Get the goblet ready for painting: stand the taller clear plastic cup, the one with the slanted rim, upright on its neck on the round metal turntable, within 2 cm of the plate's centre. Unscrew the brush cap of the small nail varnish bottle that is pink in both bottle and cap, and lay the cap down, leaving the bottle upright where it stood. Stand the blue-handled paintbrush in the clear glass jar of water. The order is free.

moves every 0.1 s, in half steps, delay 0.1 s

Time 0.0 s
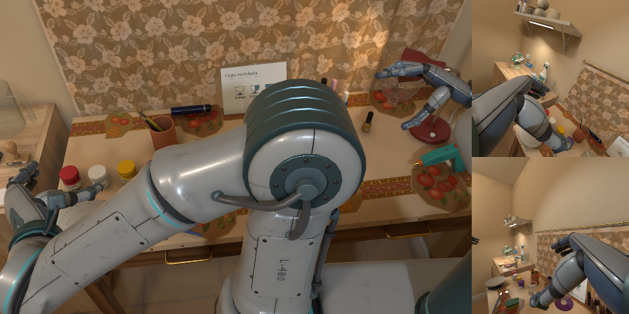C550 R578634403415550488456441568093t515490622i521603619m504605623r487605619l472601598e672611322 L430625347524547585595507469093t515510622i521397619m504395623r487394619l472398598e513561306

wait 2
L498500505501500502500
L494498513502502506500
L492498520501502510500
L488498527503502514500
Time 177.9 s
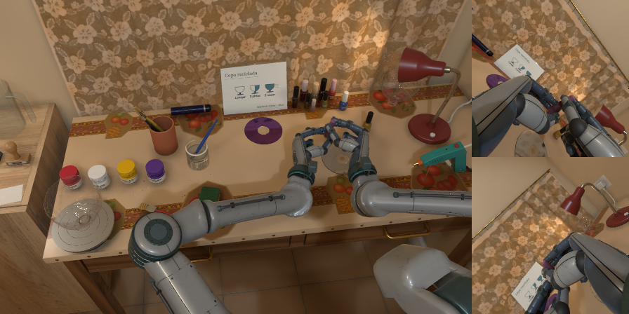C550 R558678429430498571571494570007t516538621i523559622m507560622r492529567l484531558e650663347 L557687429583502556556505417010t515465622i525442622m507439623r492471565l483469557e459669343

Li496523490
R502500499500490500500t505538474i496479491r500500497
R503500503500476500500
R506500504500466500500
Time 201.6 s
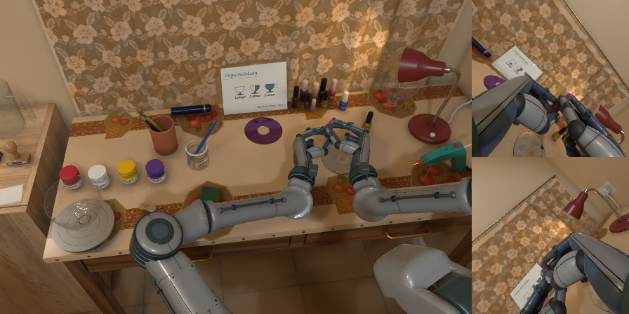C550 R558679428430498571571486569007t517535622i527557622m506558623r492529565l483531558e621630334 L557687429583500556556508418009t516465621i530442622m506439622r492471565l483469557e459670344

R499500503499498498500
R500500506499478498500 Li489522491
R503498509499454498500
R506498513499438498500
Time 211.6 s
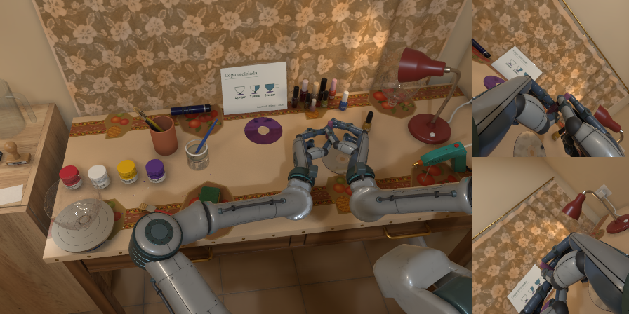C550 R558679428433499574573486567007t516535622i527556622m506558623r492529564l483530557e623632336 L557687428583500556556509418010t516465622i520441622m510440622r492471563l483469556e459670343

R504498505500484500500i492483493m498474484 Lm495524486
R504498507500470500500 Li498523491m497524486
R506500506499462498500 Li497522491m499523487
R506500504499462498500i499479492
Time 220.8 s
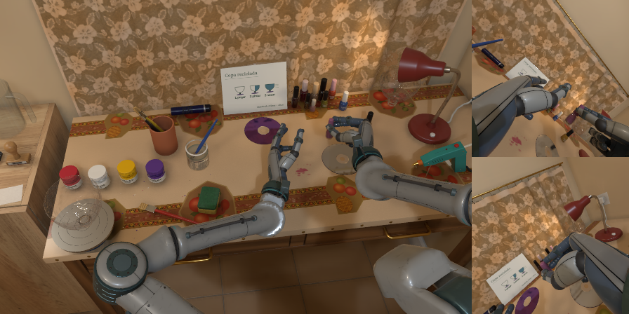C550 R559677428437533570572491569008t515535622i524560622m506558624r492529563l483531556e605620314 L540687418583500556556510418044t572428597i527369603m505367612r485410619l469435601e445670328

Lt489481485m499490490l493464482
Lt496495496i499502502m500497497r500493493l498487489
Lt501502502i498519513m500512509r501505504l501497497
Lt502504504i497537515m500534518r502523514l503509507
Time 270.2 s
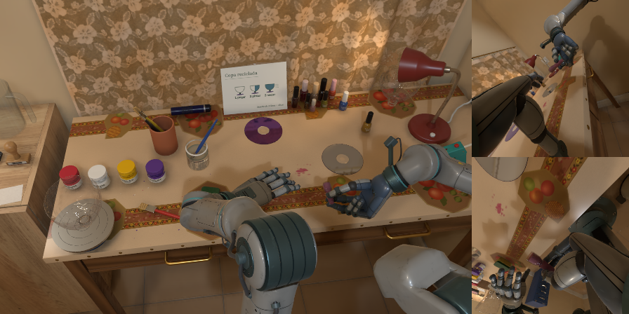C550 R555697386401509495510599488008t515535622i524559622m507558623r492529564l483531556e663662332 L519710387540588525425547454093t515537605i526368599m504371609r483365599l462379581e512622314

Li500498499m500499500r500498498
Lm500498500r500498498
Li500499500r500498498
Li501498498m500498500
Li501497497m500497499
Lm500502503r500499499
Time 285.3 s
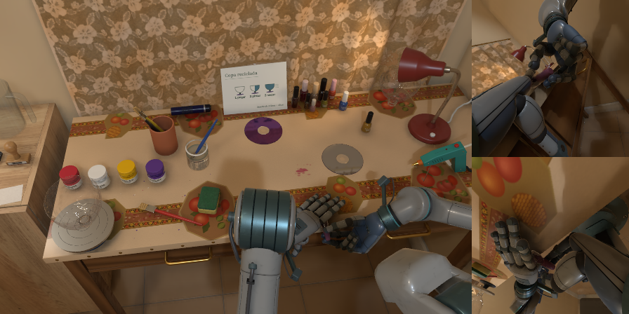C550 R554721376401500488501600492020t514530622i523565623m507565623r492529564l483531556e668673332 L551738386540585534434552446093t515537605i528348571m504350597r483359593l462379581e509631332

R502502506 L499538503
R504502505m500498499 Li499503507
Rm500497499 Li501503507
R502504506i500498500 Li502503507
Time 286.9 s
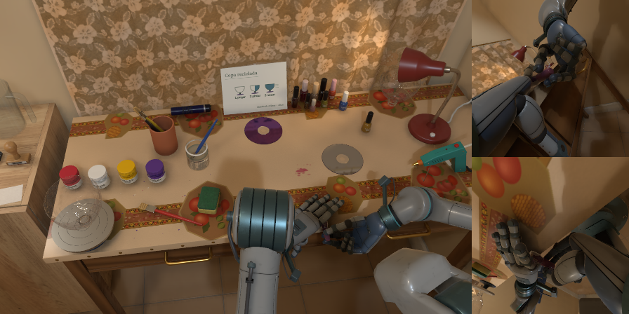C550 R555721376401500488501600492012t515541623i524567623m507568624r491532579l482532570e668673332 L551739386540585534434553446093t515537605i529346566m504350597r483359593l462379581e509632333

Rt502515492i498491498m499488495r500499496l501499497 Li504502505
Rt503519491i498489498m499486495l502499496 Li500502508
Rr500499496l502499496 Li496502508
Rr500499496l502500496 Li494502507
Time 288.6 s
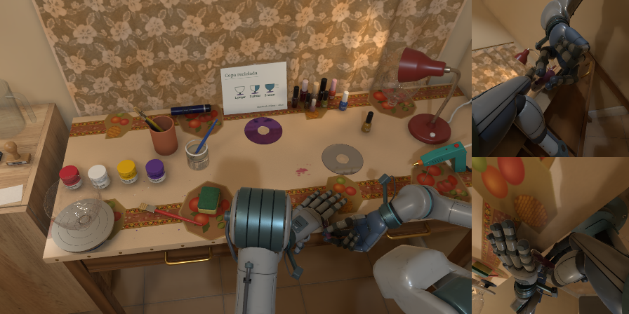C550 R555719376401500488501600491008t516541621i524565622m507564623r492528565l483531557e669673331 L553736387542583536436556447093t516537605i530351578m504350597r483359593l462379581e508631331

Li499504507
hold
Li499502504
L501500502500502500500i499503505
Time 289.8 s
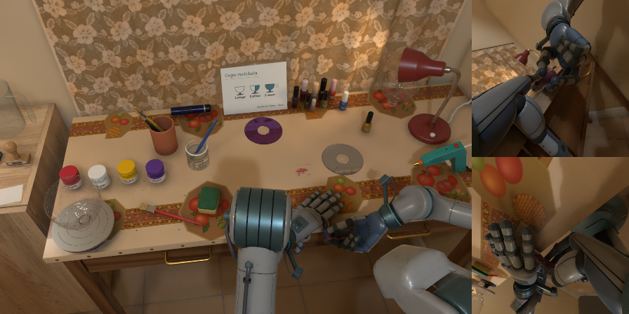C550 R555719376401500488501600491008t515542621i524566623m506564623r492529564l483531556e669673331 L553736388543583536436556447093t516537605i526364598m504350597r483359593l462379581e508631332

hold
L501502502500490500500
L501502502500482500500
L501506502498488501500
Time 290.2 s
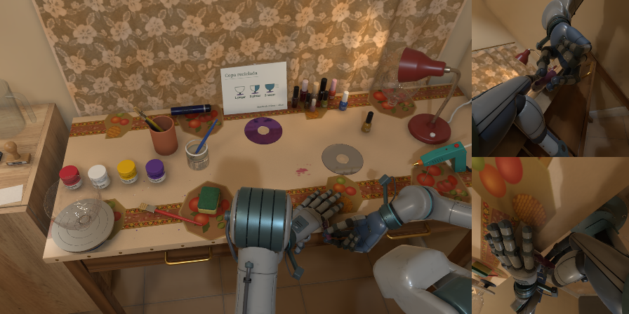C550 R555719376401500488501600491008t515542621i524566623m506564623r492529564l483531556e669673331 L553736388542583538438556445093t515537605i526367600m504350597r483359593l462379581e509631331

R500500500 L500512500
L498516501
L497522499
L499528498
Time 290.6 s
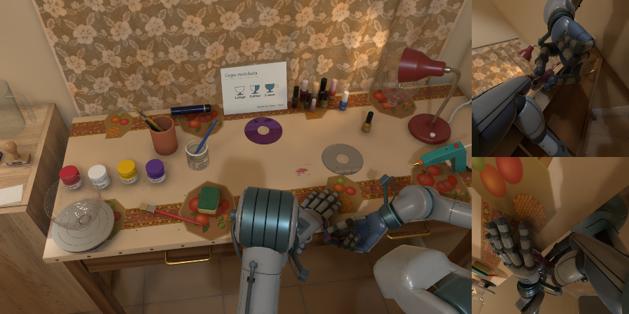C550 R555719376401500488501600491008t515541621i524566623m506564623r492529564l483531556e669673331 L553736388540583540441556442093t515537605i526365599m504350597r483359593l462379581e510631332

Rt499512495i499492498m500493497 L499532498
Rt499514494i499491498m500492497 L497532499
Rt499516493i499490498
Rt499517492m500491496
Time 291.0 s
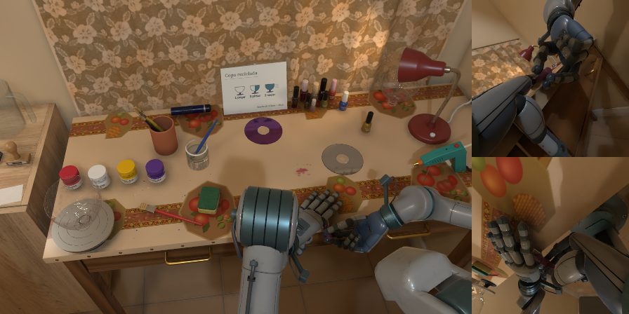C550 R555719376401500488501600492008t516541621i524565623m506564623r492529564l483531556e669673331 L553737388540582540442557442093t515537605i526362595m504350597r483359593l462379581e510632333

Li499503503
Rt500522489i498487496m499488495l500500501
Rt503534478i497480493m498481491l500500502
Rt505539473i497477492m498478489
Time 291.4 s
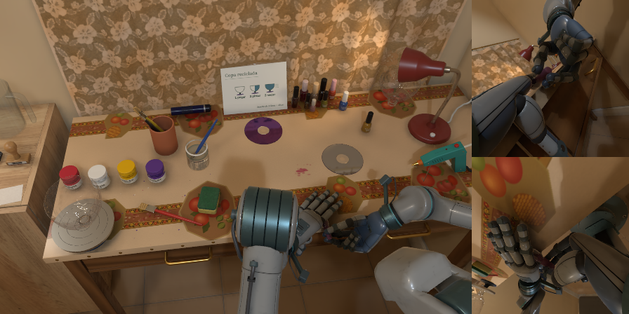C550 R555719376401500488501600492007t516542621i523565623m506563623r492529564l483531556e669673331 L553737388540582540442557442093t515537605i526361593m504350597r483359593l462379581e510632333

Rt505539472i497477491l501500501
Li500502503
Ri496477492
Ri497478492
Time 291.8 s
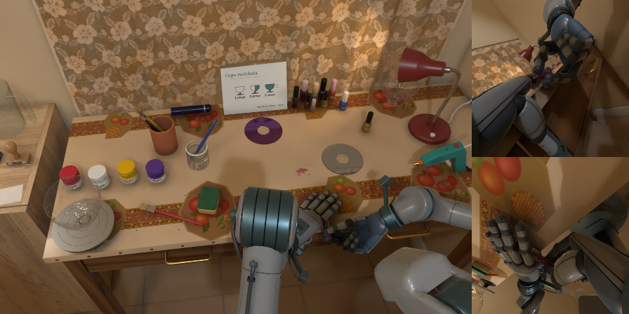C550 R555719375401500488501600491005t517542621i523563622m511562622r492529564l483531557e669673331 L553737388540582540442557442093t515537605i527359591m504350597r483359593l462379581e510632333

R500502506499500498500
R500500506501500485500
R500496506504500469500 Li499503504
R498496505503500461500
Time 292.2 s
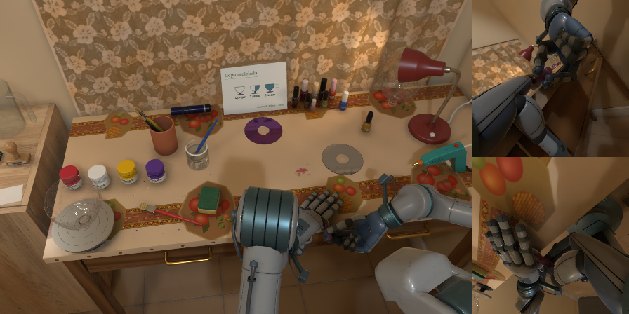C550 R555719375401508488509599492006t517543621i526564622m511562622r492529564l483531557e668671331 L553737388540582540442557442093t515537605i527358590m504350597r483359593l462379581e510632333

R498496505503500461500
R498496505506500462500
R498496505505500465500t503537474m494478488
R499500504502500476500 Li500502503
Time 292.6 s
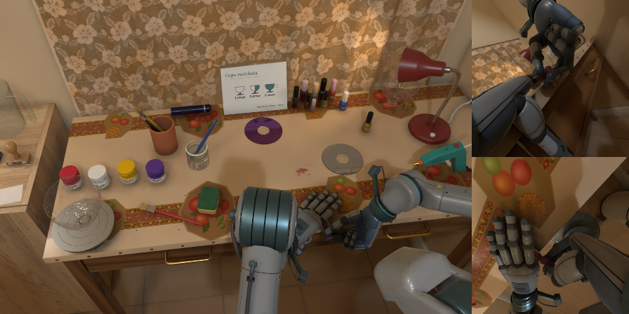C550 R554719375407536489536593495005t517544620i526565623m510562622r492529564l483531557e660658334 L553737388541582540442557442093t515537605i526357588m504350597r483359593l462379581e510632333

hold
hold
hold
Li500504506
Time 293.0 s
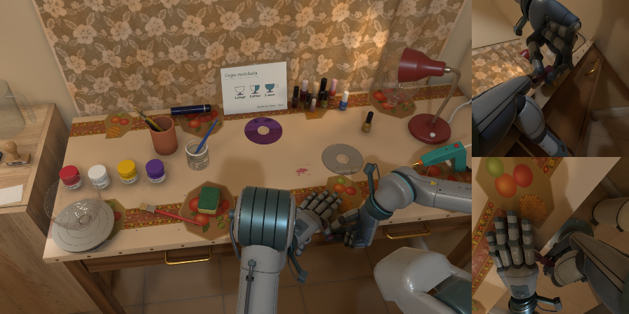C550 R554719375410542489543590496005t516544620i526565623m510562622r492529564l483531557e656653335 L552737388541582540442558442093t515537605i526355586m504350597r483359593l462379581e510632333

R501502504499500503500t505536475m495478488 Li500502504
R504504505497500516500e521520493 L502526499
R504506505496500531500 L502524499
R505508502496500537500 L504518501
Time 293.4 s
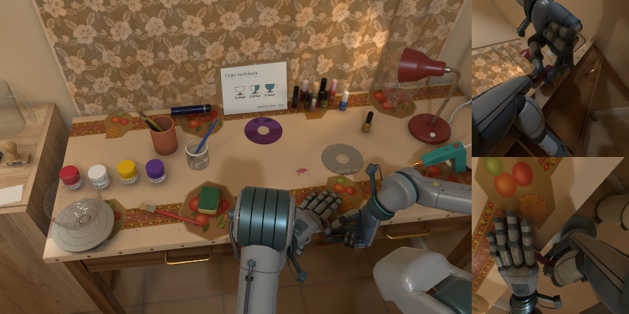C550 R554719375407535488535593495005t516544620i526564623m508562622r492529564l483531557e658655334 L552737388541582540442557442093t515537605i526354584m504350597r483359593l462379581e510632333

R505508502497500539500 L503512501
R503508503497500539500 L500508500i500502503
R501508504496500537500 L500502500
R501506502496500531500 L498498501
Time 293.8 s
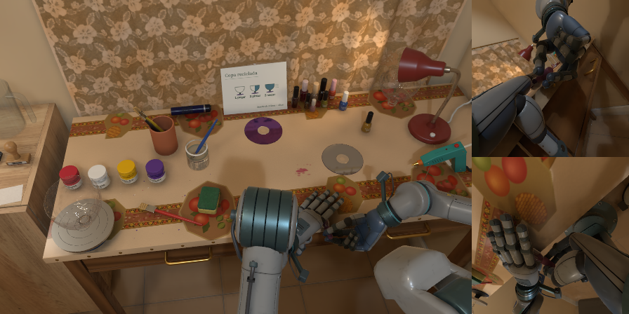C550 R555719376401506488507599492005t516543620i526564623m508562622r492529564l483531557e667669332 L553737388540583540441556442093t515537605i527356586m504350597r483359593l462379581e510631332

R503504501496502525500 L498494501
L499494498
R500502500499500504500
hold
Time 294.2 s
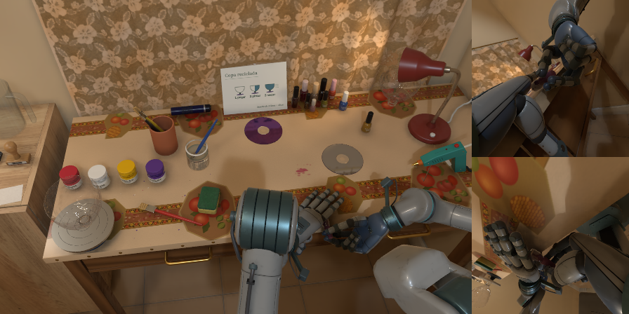C550 R555719376401492488493599490004t515544620i526564622m508562622r492529564l483531557e670677330 L553736388539583539441556442093t515537605i526356588m504350597r483359593l462379581e510630330

R500502500
hold
hold
hold
Li500505506
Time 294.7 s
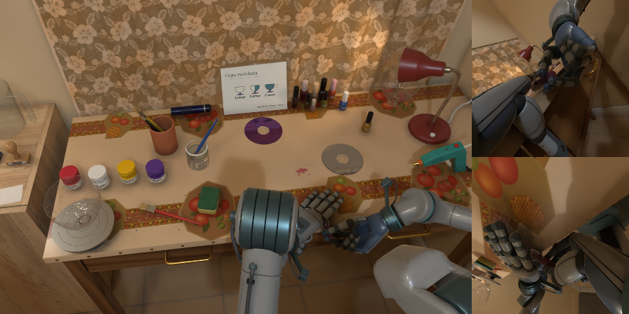C550 R555719376401491488493599490004t515544620i526564622m508562622r492529564l483531557e670677330 L553736388540583539441556442093t515537605i526356588m504350597r483359593l462379581e510630330

hold
Li500505506
hold
Li500502503
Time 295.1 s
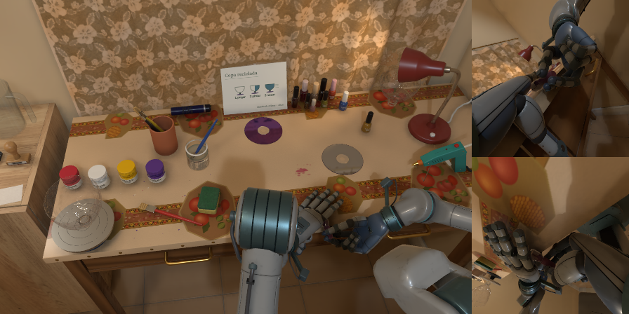C550 R555719376401491488493599490004t515544620i526564622m508562622r492529564l483531557e670677330 L553736388540583539441556442093t515537605i526362595m504350597r483359593l462379581e510630330

Rt507536476i494476491m497479489
hold
hold
Rt506533479i502478492m497482491 Li500499499
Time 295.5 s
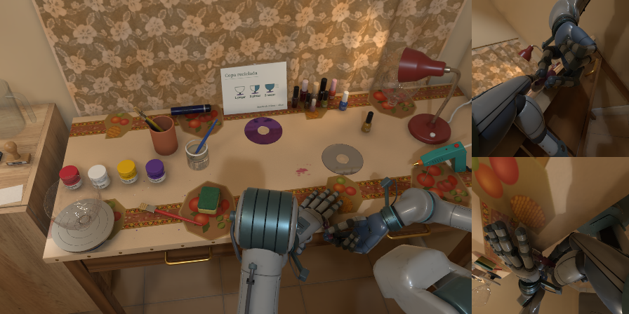C550 R555719376401491488493599490003t515543621i518562622m508561622r492529564l483531557e670677330 L553736388540583539441556442093t515537605i526363597m504350597r483359593l462379581e510630330

R500502500500500500500t507537474i502476490m498481490
Ri500477491m499482491
Rt506524482i497485494l501500500 Li500499499
Rt507526479i498482493m501493496 Li500498497
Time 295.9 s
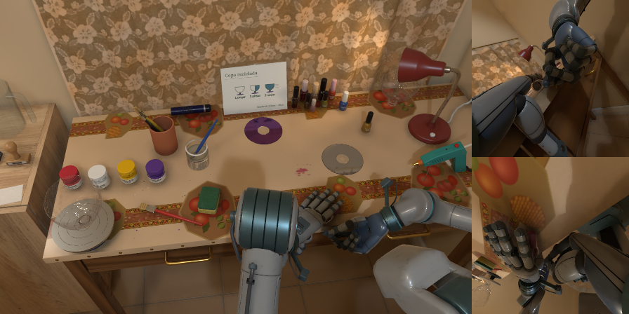C550 R555720376401491488493599490000t516555615i524558621m505547616r492529564l483531557e670677330 L553736388540583539441556442093t515537605i526362596m504350597r483359593l462379581e510630331

Rt498489506i500503501m500508507r499502514l499501514
Ri499502501 Li500502502
Rt498489506i498502501m501506506 L501502502
Ri499499500m501502503 L501504504
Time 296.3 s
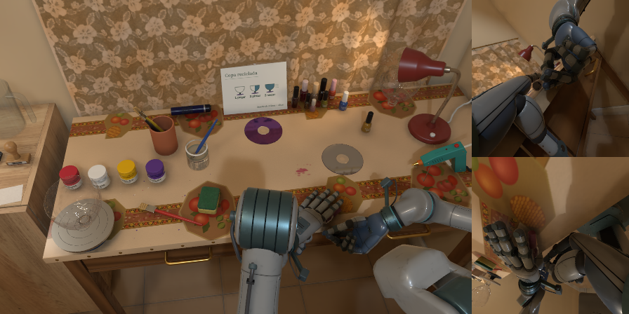C550 R555719376401491488493599490000t517551619i524562623m506551620r491531577l482531568e670677330 L553736388540583539441556442093t515537605i526362595m504350597r483359593l462379581e510630331

Ri500497500m500500502
Rt498499500i499500500m500501500 Li500501501
Ri499500500r500500498l501500499 L500500500
Rt498494501i500503501m500506501l501500500 L500498500i499501501
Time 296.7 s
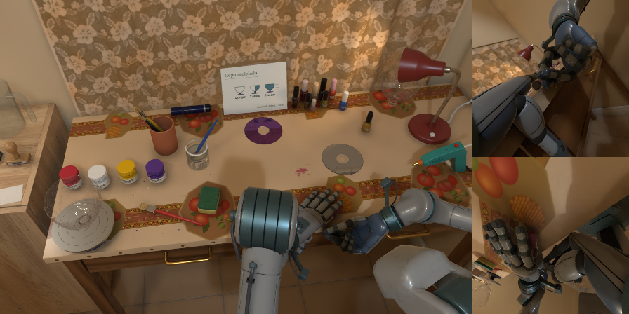C550 R555719376401491488493599490000t518548620i524561623m506550621r491531578l482532570e670677330 L553736388540583539441556442093t515537605i526364597m504350597r483359593l462379581e510631331

Rt497483502i500507501m500515502r500500499 L499496498
Rt497476502i500510501m500520502r500500501l500501501 L501494497i499500500
Ri500508500m500515500 L502492499i500499500
Rt500489500i500505500l500501501 L500486500
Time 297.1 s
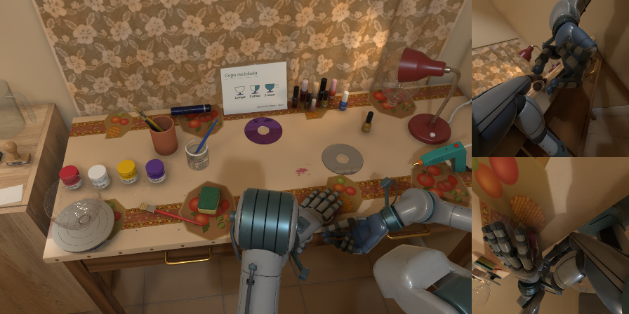C550 R555720376401491488493599490023t515530622i523569624m506567623r491531578l482532570e670677330 L553735388540583539441556442093t515537605i525364597m504350597r483359593l462379581e510630330

Ri500502499 L500482500i501500500
Rr500500499 L500480500
L500480500
L500488500
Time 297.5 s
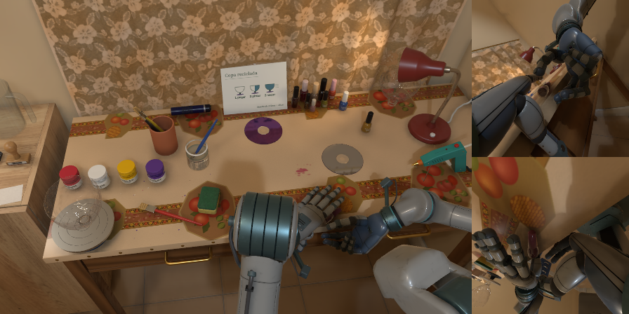C550 R555719376401491488493599490034t515523622i523572623m506572623r491531579l482533570e670677330 L553731388540583539441556442093t515537605i526364597m504350597r483359593l462379581e510628327

hold
hold
R507486496 L487498498
R513468489 L473496495
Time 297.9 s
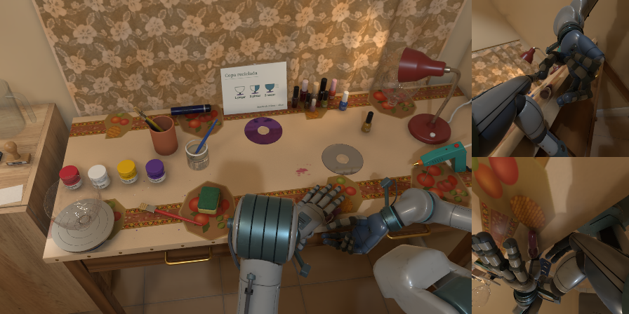C550 R555719376401491488493599490034t515523622i523572623m506572623r491531578l482533570e670677330 L553730388540583539441556442093t515537605i526364597m504350597r483359593l462379581e509627325

R520450485504496499500 L454494490
R525442485509492497500 L440492487
R519454493517486494500 L436492486
R510476505523480492500 L442494486
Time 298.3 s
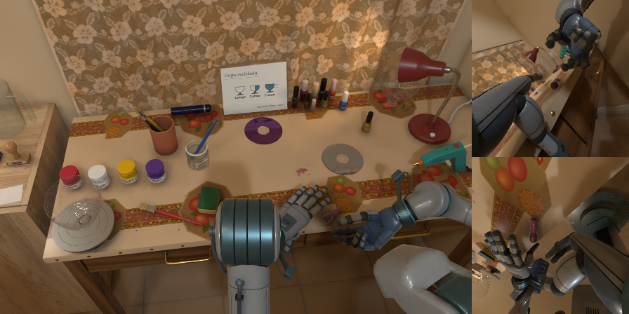C550 R560709373401494484495600495034t515523622i523572623m506572623r491531578l482533570e673676324 L542729386540583539441556442093t515537605i526364597m504350597r483359593l462379581e503625323

R505490513526478491500 L454496490
R501496515526478491500 L471498495
R498498513525478492500 L486500496
R498498513524478490500
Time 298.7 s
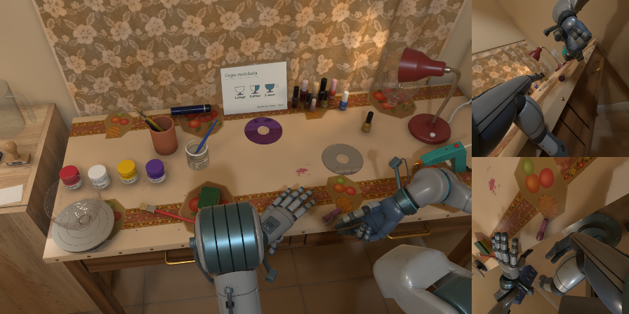C550 R561707375405505468501599514034t515523622i523572623m506572623r491531578l482533570e671673326 L534728384540583539441556442093t515537605i526364597m504350597r483359593l462379581e496624320

R500498513526478489500
R500496513526478491500
R498496513526478491500
R498498513526478491500
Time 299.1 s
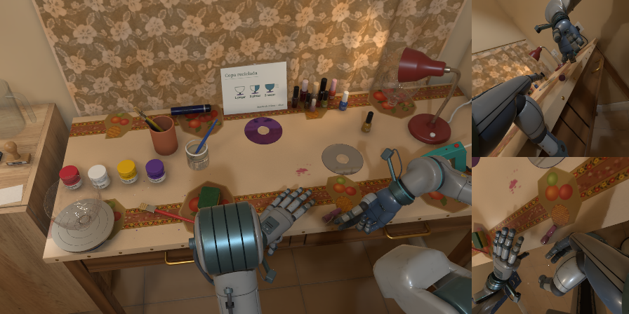C550 R561707377413520455504594533034t515523622i523572623m506572623r491531578l482533570e667669330 L533728384540583539441556442093t515537605i526364597m504350597r483359593l462379581e496624320

R498498513526478491500
R500498513525480492500
R499498511524480490500
R498496511526478489500
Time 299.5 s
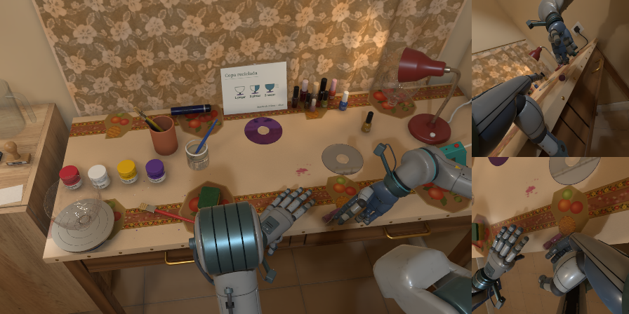C550 R562707379423535447504586551034t515523622i523572623m506572623r491531578l482533570e664665333 L533728384540583539441556442093t515537605i526364597m504350597r483359593l462379581e496624320

R498496513526478491500
R499498511526478491500
R499498511526478491500
R498498511526478491500
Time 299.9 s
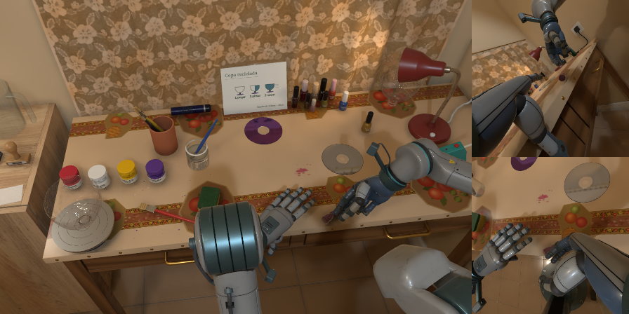C550 R562707382436552443500574568034t515523622i523572623m506572623r491531578l482533570e661662335 L533728384540583539441556442093t515537605i526364597m504350597r483359593l462379581e496624320

R498498511525480492500
R499496509526480491500
R499496509526478491500
R499498509526478489500
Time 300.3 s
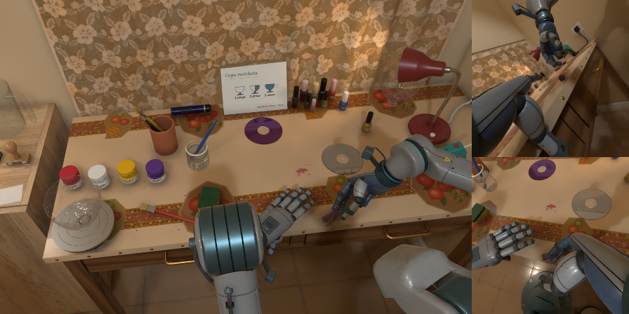C550 R562707384449567446492559580034t515523622i523572623m506572623r491531578l482533570e659659336 L533728384540583539441556442093t515537605i526364597m504350597r483359593l462379581e496624320

R497498510524478490500
R497498510526478491500
R499498509526478491500
R498498507525480492500
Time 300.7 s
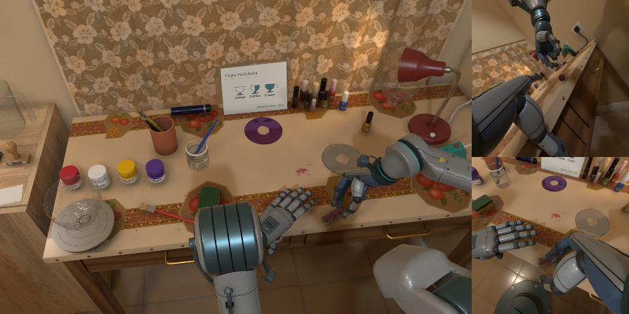C550 R562707387463580453482543588034t515523622i523572623m506572623r491531578l482533570e657656337 L533728384540583539441556442093t515537605i526364597m504350597r483359593l462379581e496624320

R498498507525480492500e494484494
R499498509526478491500
R498500507526478491500
R498500507526478491500
